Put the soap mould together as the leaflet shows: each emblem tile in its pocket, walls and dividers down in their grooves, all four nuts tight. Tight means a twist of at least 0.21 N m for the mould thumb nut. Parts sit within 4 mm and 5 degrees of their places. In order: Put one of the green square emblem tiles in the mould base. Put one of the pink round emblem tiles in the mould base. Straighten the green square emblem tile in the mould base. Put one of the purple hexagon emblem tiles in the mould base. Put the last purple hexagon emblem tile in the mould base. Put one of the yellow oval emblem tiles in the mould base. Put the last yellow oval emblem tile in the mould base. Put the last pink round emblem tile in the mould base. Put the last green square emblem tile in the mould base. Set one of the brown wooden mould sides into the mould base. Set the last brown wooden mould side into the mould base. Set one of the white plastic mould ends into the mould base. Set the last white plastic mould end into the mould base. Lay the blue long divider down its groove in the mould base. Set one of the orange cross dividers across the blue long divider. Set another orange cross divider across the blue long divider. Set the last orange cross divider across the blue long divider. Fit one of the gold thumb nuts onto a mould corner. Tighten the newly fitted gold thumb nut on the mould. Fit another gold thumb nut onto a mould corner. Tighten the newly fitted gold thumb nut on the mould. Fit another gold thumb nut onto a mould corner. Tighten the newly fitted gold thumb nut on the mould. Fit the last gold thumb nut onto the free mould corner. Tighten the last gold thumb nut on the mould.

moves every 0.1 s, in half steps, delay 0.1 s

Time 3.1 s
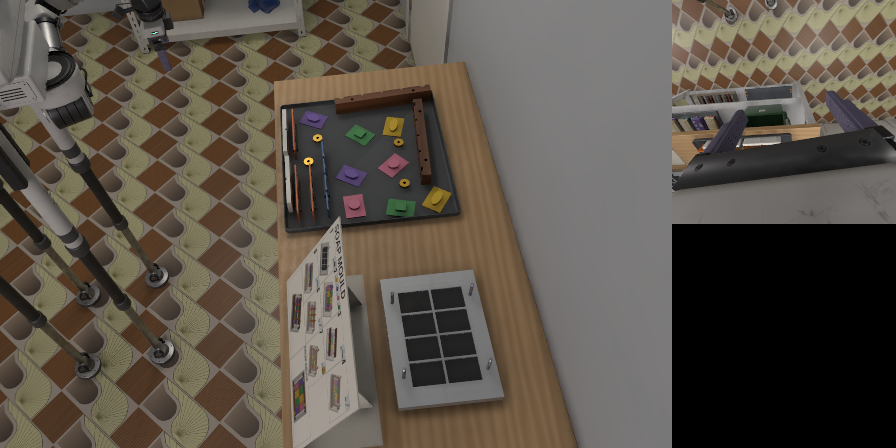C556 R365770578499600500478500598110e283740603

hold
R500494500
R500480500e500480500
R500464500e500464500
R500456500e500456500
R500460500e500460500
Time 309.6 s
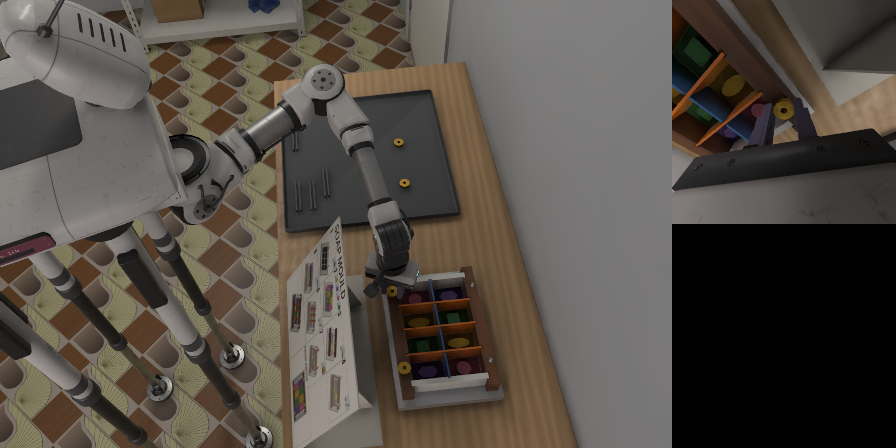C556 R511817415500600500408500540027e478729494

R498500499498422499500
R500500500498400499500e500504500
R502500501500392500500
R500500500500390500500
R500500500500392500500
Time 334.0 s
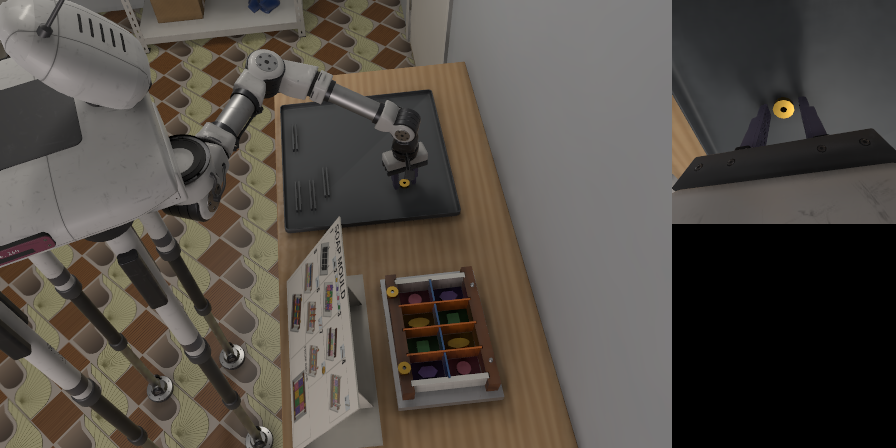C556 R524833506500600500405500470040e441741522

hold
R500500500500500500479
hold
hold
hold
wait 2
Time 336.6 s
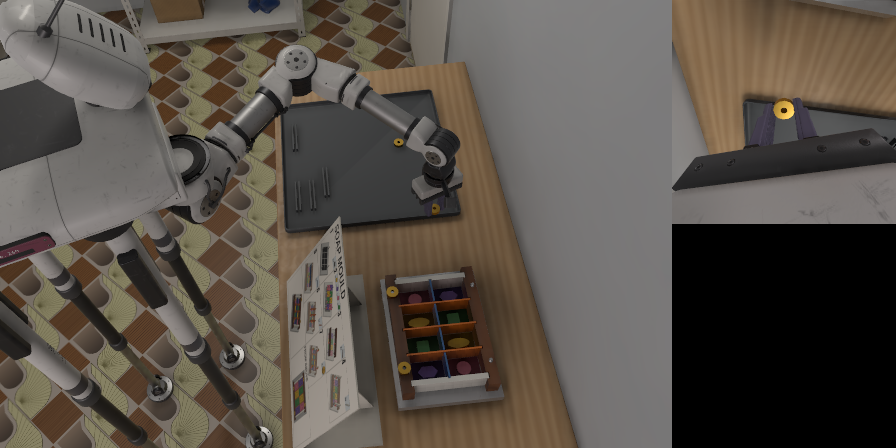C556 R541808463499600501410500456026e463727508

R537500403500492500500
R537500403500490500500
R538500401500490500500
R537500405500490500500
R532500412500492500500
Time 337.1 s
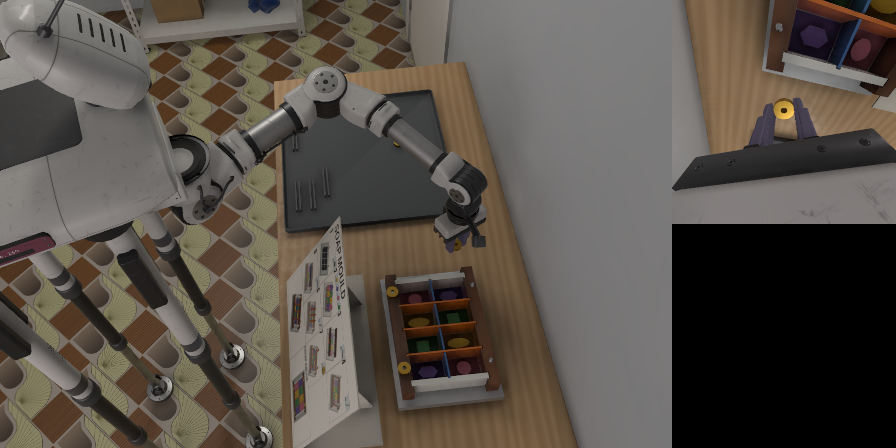C556 R551808437499600501414499448026e480729492

R528500425499492497500
R524502436499494497500
R518512453500496500500
R512522470500498500500
R507522485
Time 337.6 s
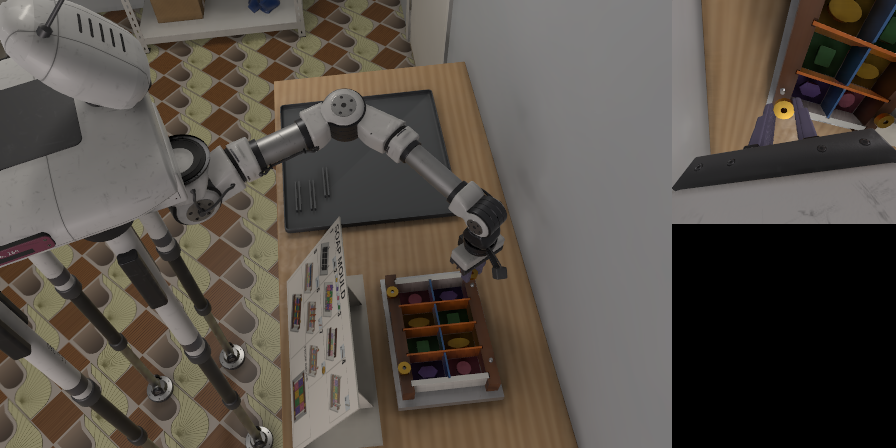C556 R557810420499600501418499443026e489732477

R504516495
R501510498
hold
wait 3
R500502500
R503506499
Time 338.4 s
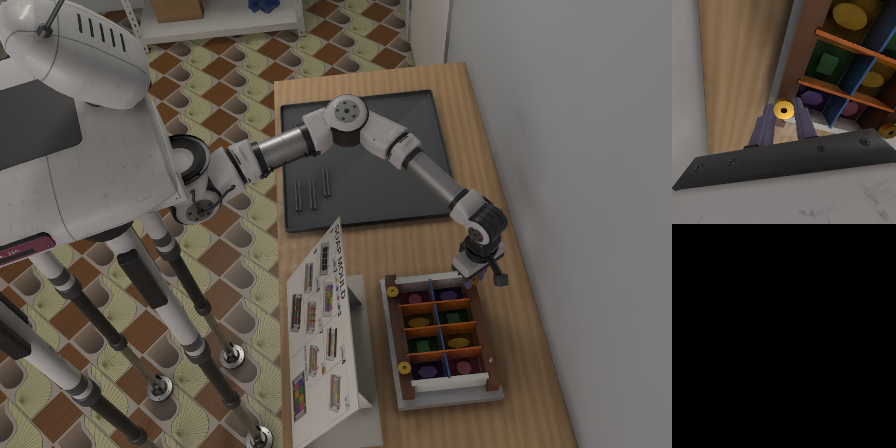C556 R558813418499600501418500443026e491734475

R503508499
R500508500
R499508502
R500508500
R500506500
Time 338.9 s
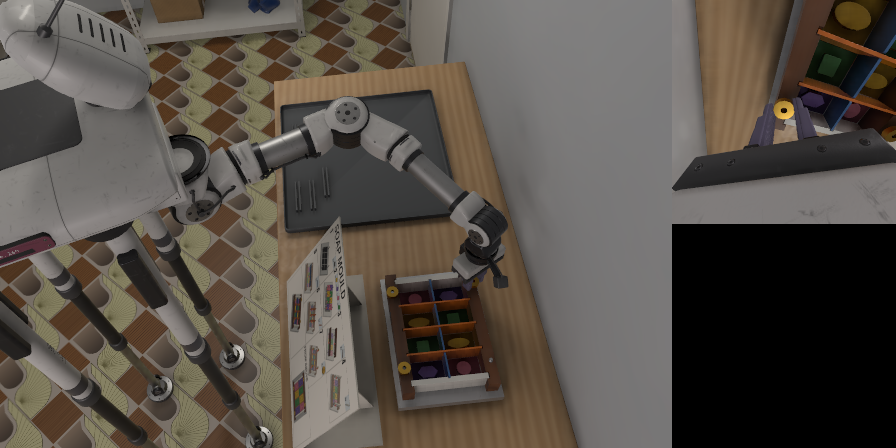C556 R558815418499600501418500443026e491736475

R500504500
R500502500
hold
hold
R500502500500524500500
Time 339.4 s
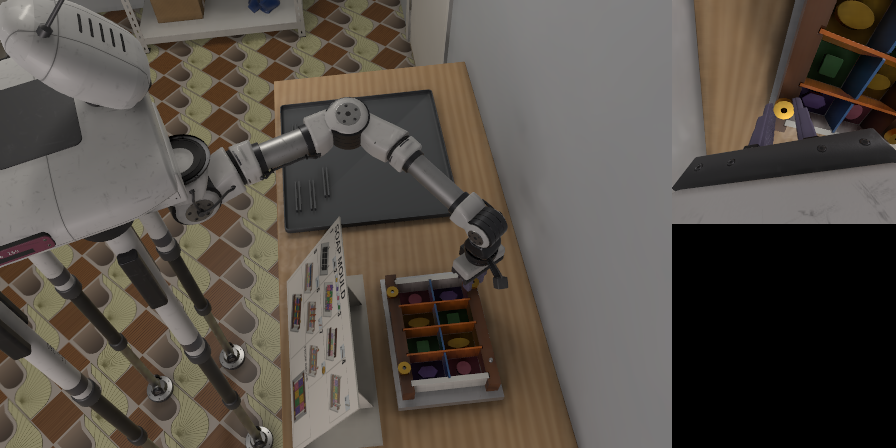C556 R558816419499600501418500443025e491736475

R500502500500552500500
R500502500500578500500
R500502500500594500500
R500502500502602501500
R500502500502602501500
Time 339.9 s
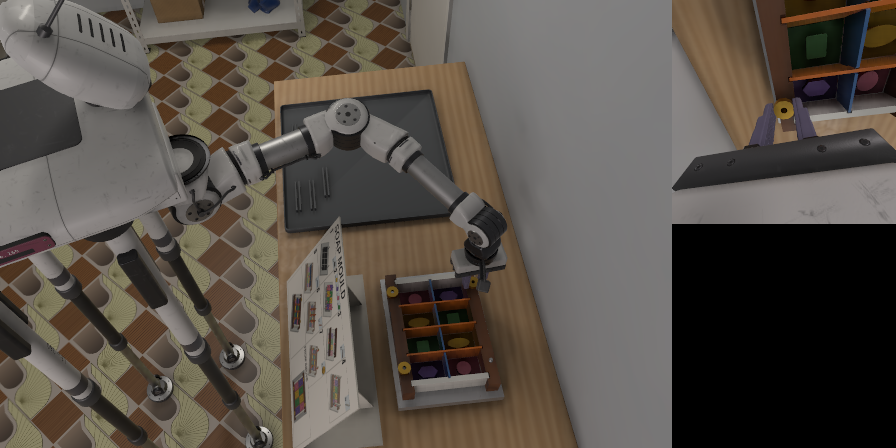C556 R558816418499600500400500493025e491737475

R500502500502602501500
R500502500502604501500
R500502500502604501500
R500502500503602499500
R500502500503602499500
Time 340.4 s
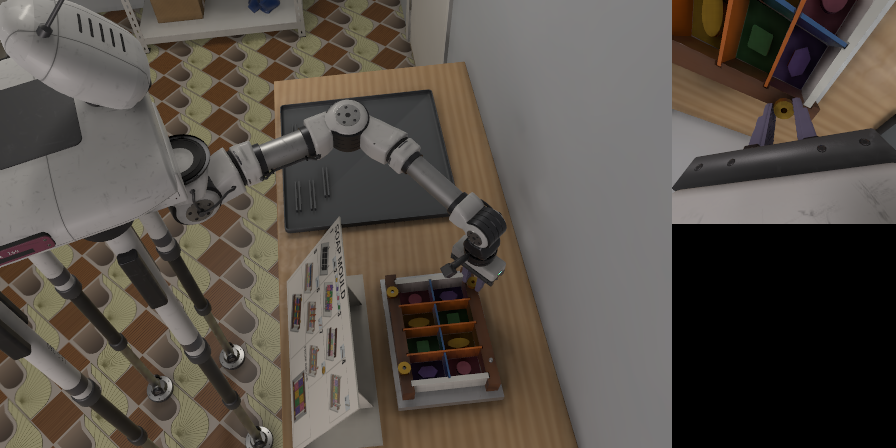C556 R558816418500600501437500577025e491739476

R502502501502604501500
R502502501502604501500
R503502499503600499500
R501502498503586499500
R501502498501562498515
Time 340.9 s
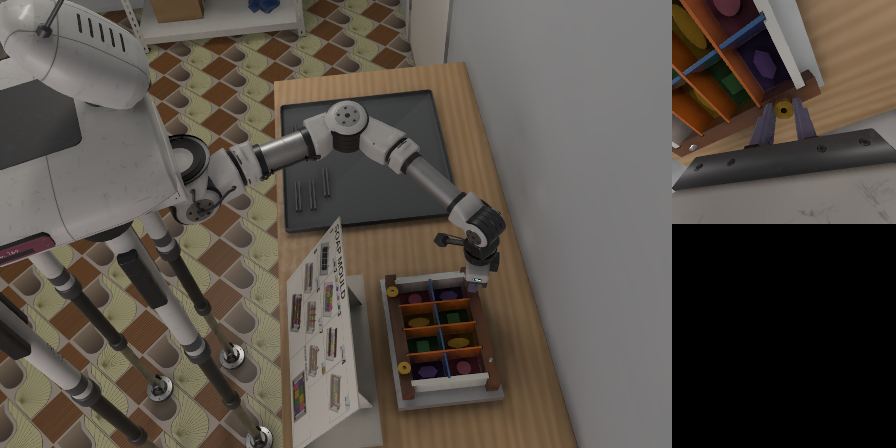C556 R558816419500600500526500597025e490741477

R501502498501510498510
R503502499500458500500
R502500501500420500500
R499498502500398500500
R499500502500390500500
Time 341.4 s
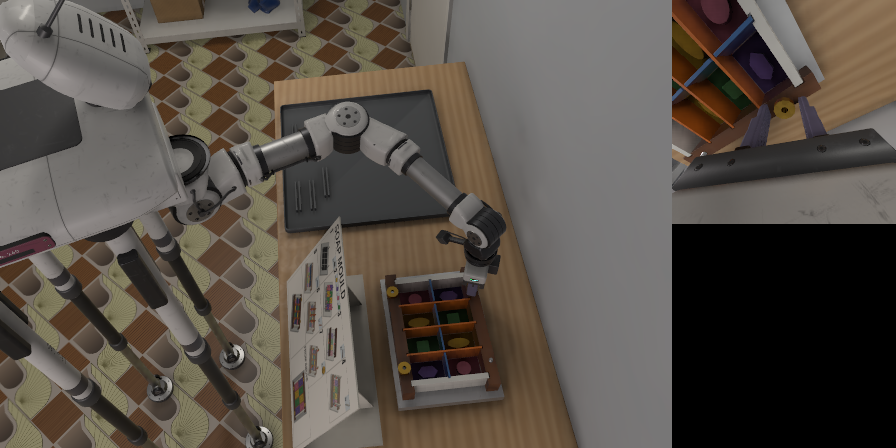C556 R558817418501600500521500598038e490741476

R500500500500390500500
R500500500498390499500
R500500500498388499500
R500500500498388499500
R501500498500390500500
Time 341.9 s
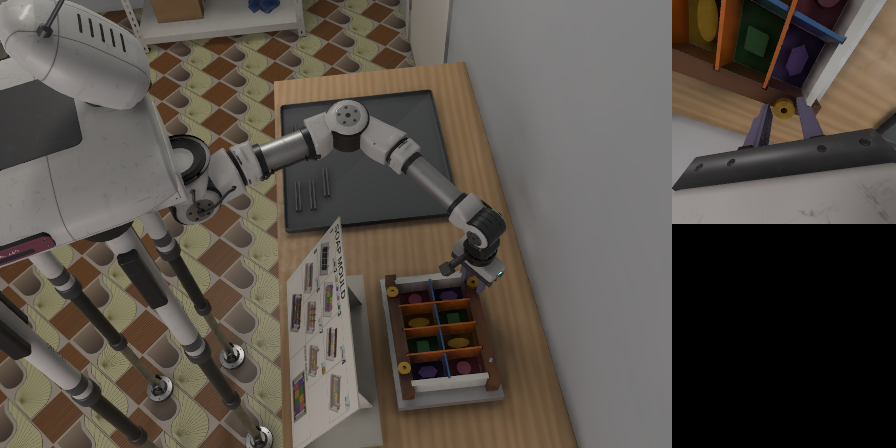C556 R558817419500600501434500575035e491739476

R500500500499390502500
R500500500498388499500
R500500500498388499500
R498500499498390499500
R500500500500390500500
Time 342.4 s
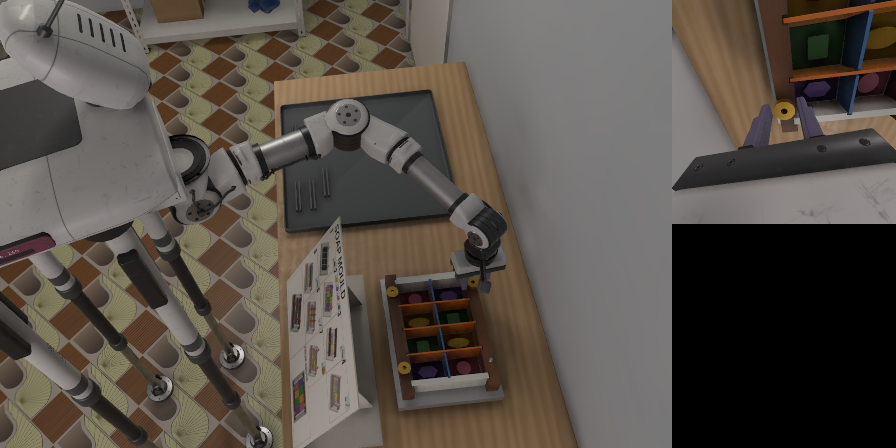C556 R558817418500600501402500482035e491738475

R500500500499390502500
R501498498498390499500
R500500500498388499500
R499500502498388499500
R500500500500390500500
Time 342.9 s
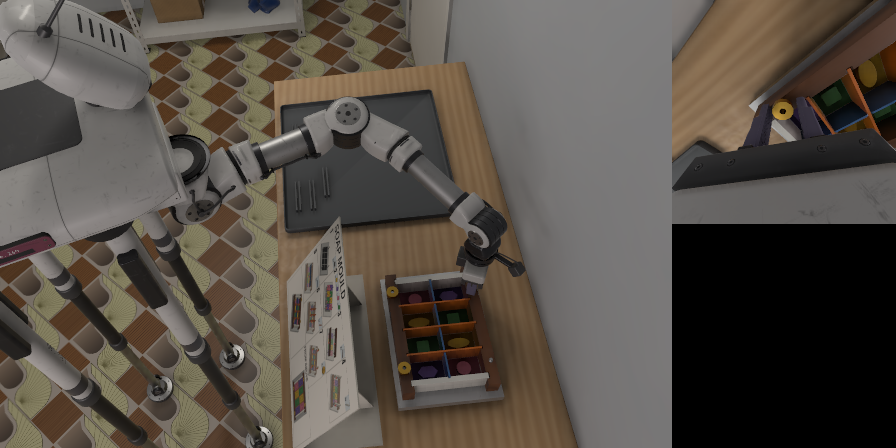C556 R558817418499600500475499403035e491735475

R501500498499390502500
R501500498497390501500
R501500503498390499500
R500498500500388500500
R500500500500388500500
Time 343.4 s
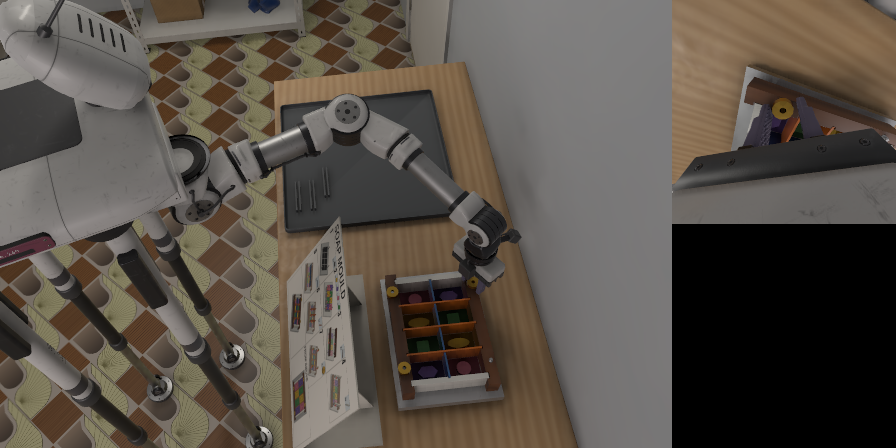C556 R558817418500600499570499428035e491732474

R500500500500390500500
R500500500498390499500
R500500500497392501483
R501500498497408501500
R501500498500430500500
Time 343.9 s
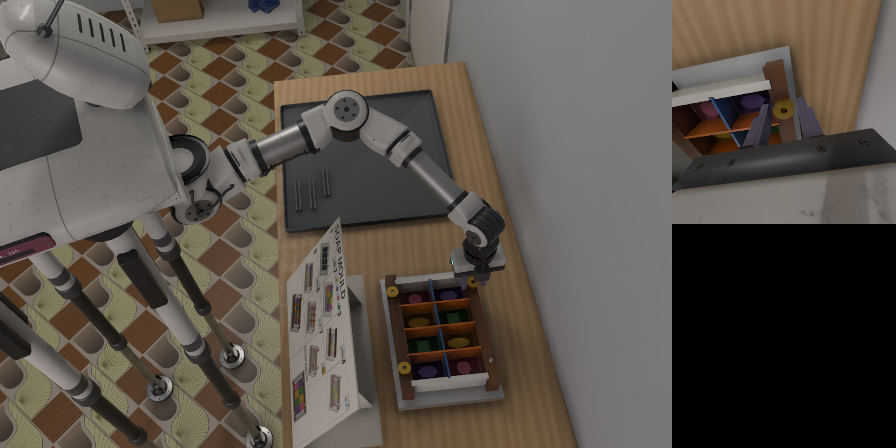C556 R558817418501600499597499523035e491728473

R500500500500460500500
hold
R500500500500498500500
hold
hold
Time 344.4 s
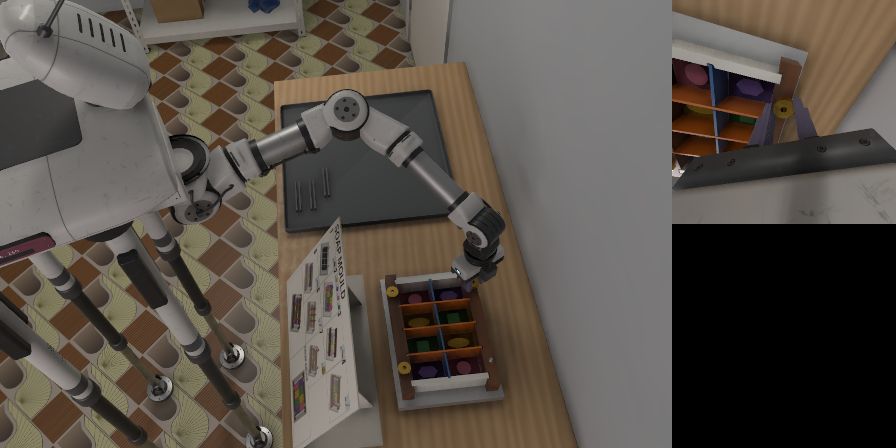C556 R558817418501600499584499554026e491727472

hold
R500500500500528500500
R500500500502558501500
R499500502502584501500
R499500502500600500500
R499500502501608498500
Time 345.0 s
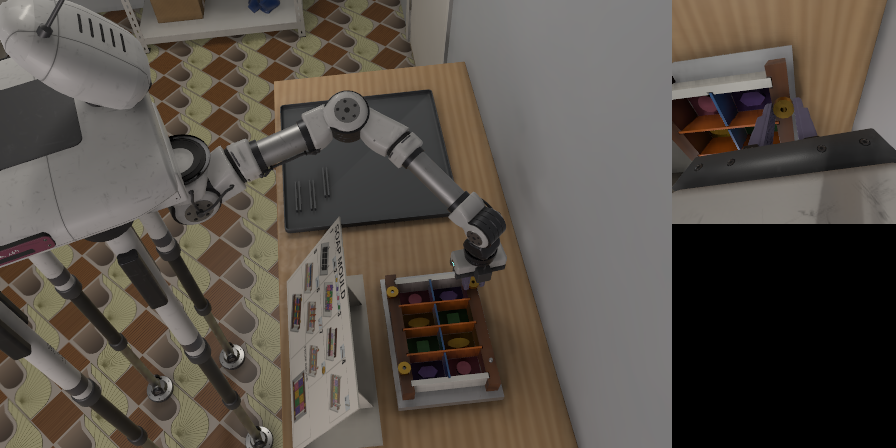C556 R558817418500600499600500509026e491729472

R500500500503610499500
R502500501503610499500
R502500501501610498500
R502500501501610498500
R504500501501612498500
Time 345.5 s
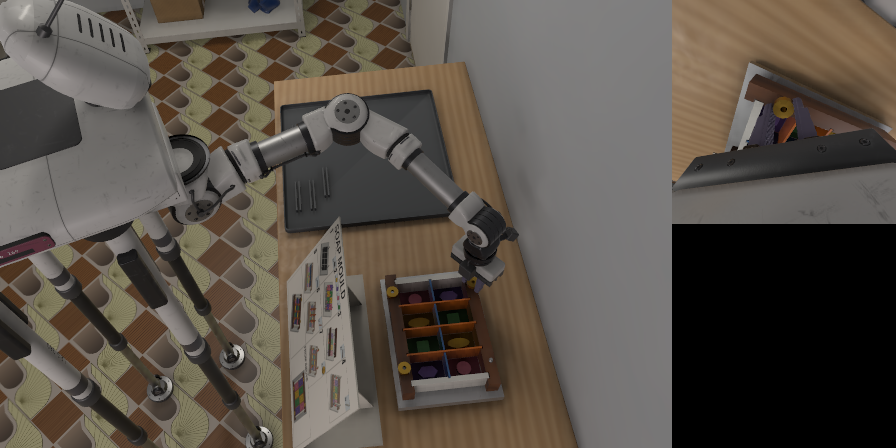C556 R558817418499600499560500420026e491733474

R504500501501612498500
R504500499501610498500
R504500499501610498500
R504500499501610498500
R503500499501610498500
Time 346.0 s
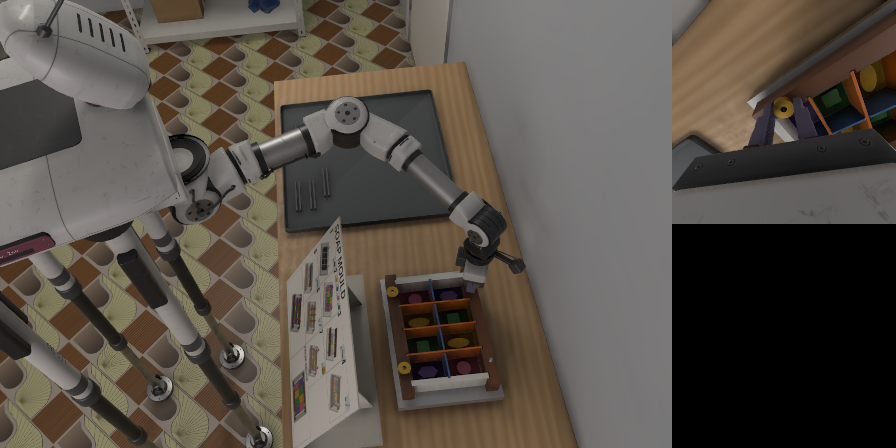C556 R557817419499600500462499407026e491736475

R503500497501610498500
R503500497501612498500
R503500497501612498500
R501500496501610498500
R501500496503610499500
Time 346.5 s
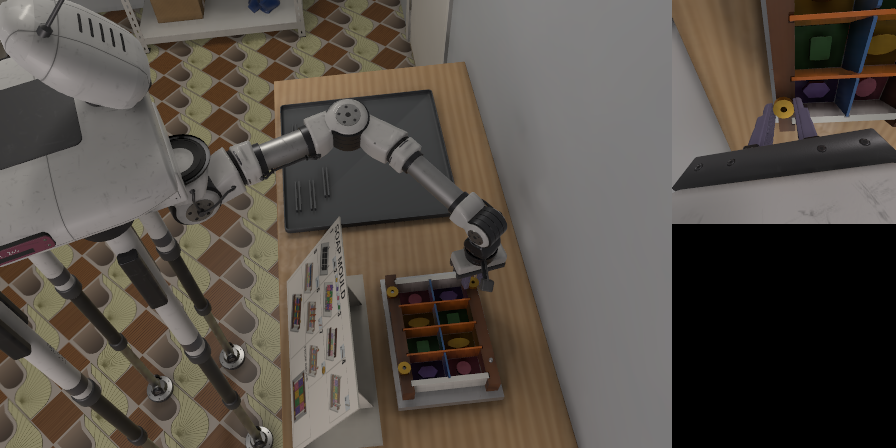C556 R558817419499600500401499484026e491738476

R501500496503612499500
R499500496500612500500
R499500496500610500500
R499500496500610500500
R499500497500612500500
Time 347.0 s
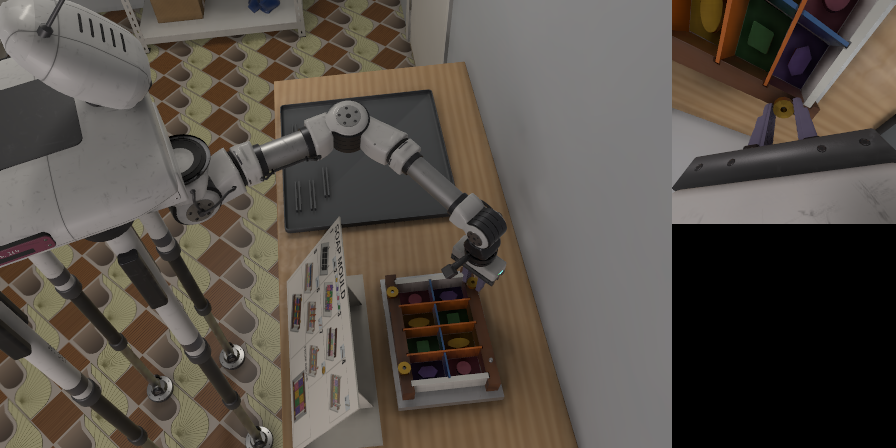C556 R558817419500600501435499576026e491740476

R499500497500612500500
R497500497502610501500
R497500497502608501500
R498500499502592501500
R498500499500568500514
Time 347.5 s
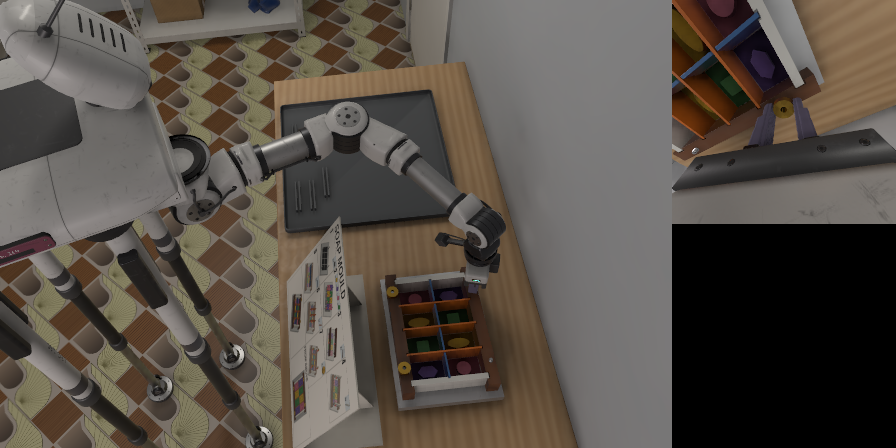C556 R558817418501600500530500595026e490741477

R498500499500514500509
R497500501502458501500
R497500501500418500500
R500500500500398500500
R500500500497390501500
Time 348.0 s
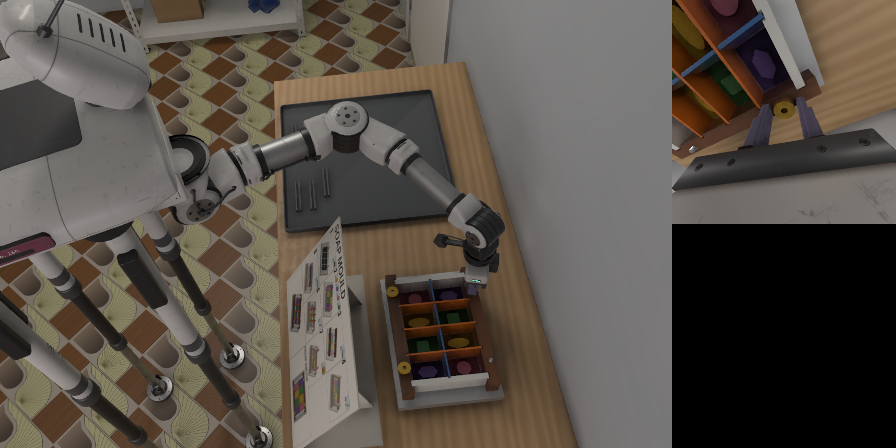C556 R558817418501600500518499598035e490741477

R501500498497390501500
R500500500500390500500
R500500500500390500500
R500500500498388499500
R500500500498388499500
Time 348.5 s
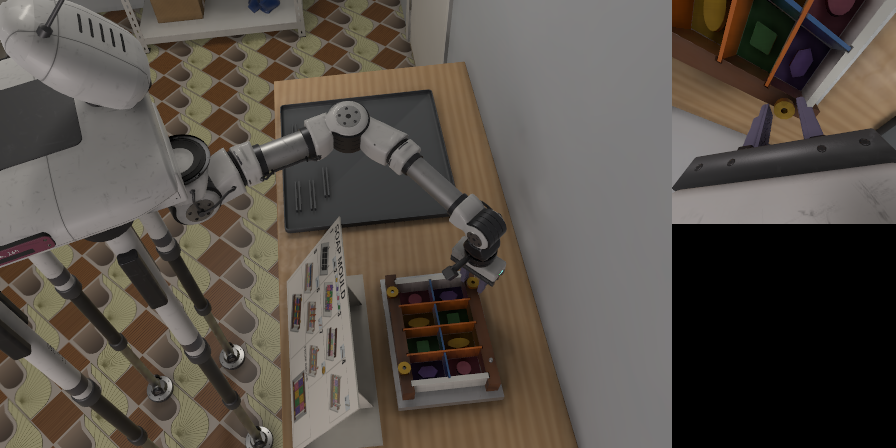C556 R558817418500600501419499559035e491740476

R500500500498390499500
R500500500497390501500
R500500500499390502500
R500500500500390500500
R499500497500388500500
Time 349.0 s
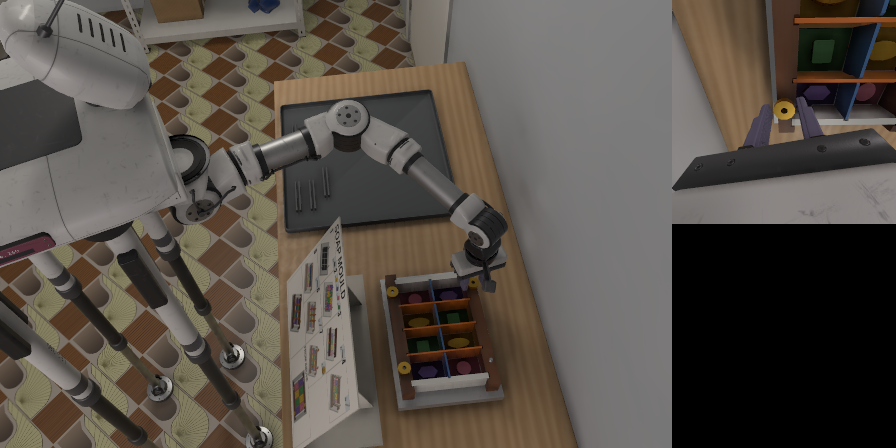C556 R558817419499600501404499470035e491739475

R498500499498388499500
R500500500498390499500
R502500501498390499500
R501498498500390500500e503484492
R500498500499390502500
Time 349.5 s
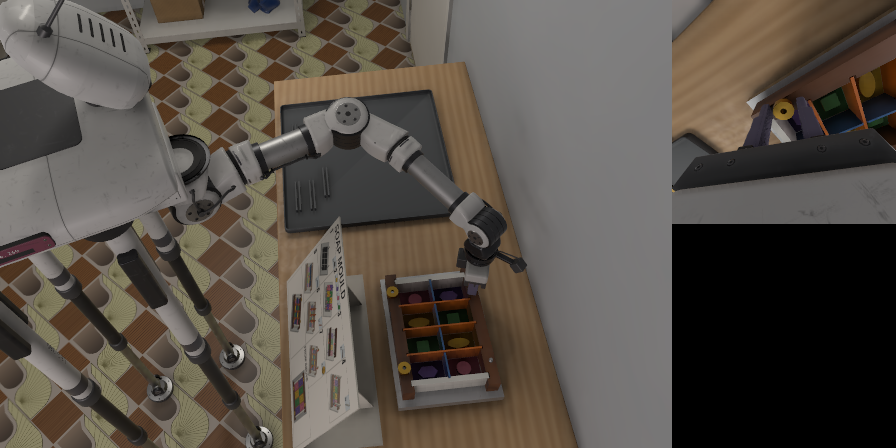C556 R558817418499600499487499401035e491736475

R500500500498388499500
R500502500498388499500
R500500500500390500500
R500498500500390500500
R500500500497390501500
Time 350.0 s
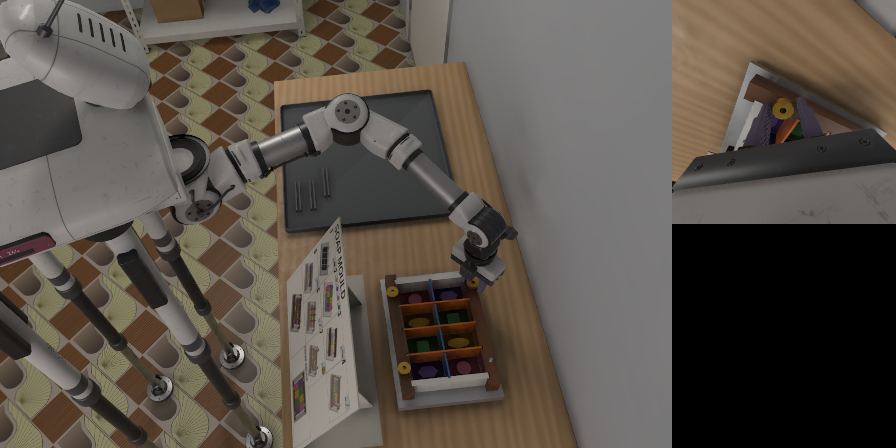C556 R558817418500600499578499438035e491733474

R500500500497390501500
R500500500500388500500
R500500500500392500483
R501500498498408499500
R500500500498428499500
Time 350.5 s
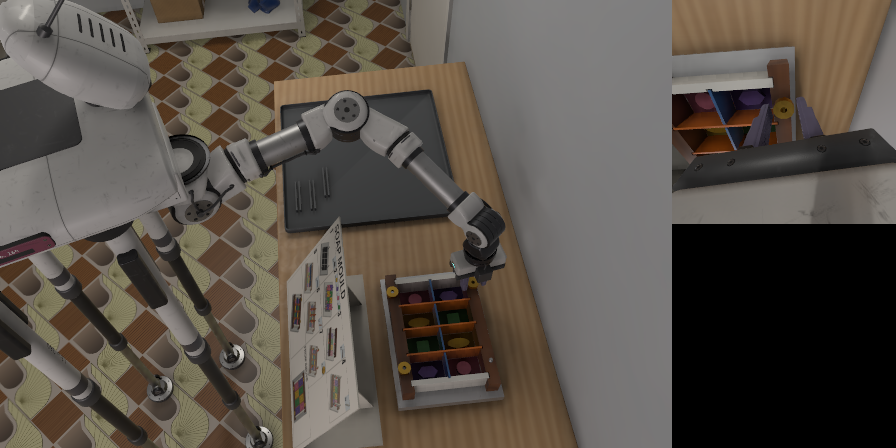C556 R558817418501600499594499533035e491729473

R500500500500460500500
hold
R500500500499498502500
hold
R500500500500500500500
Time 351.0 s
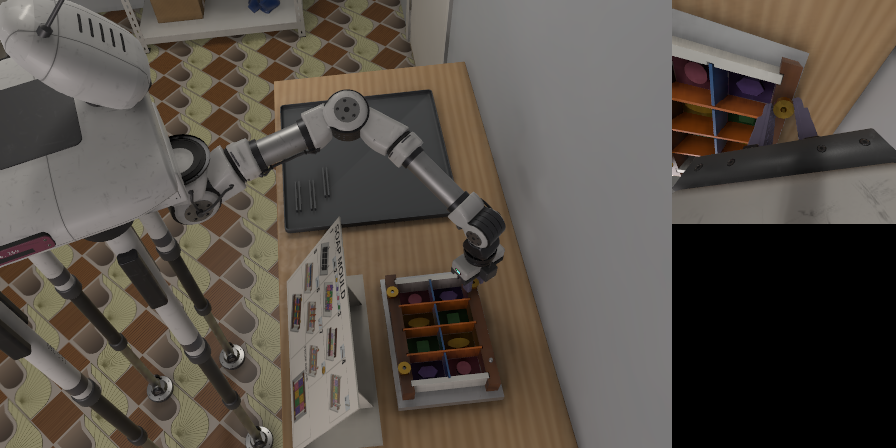C556 R558817418501600500583500556027e491727472

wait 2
R500500500500528500500
R500500500500558500500
R500500500502584501500
R500500500503602499500
R500500500501608498500
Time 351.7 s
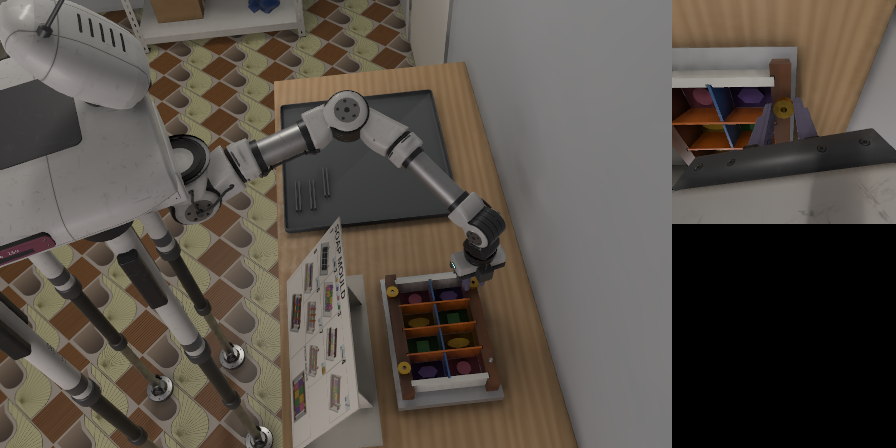C556 R558817418500600499598500521027e491729472

R500500500500610500500
R502500501501612498500
R502500501501612498500
R502500501503610499500
R502500501501610498500
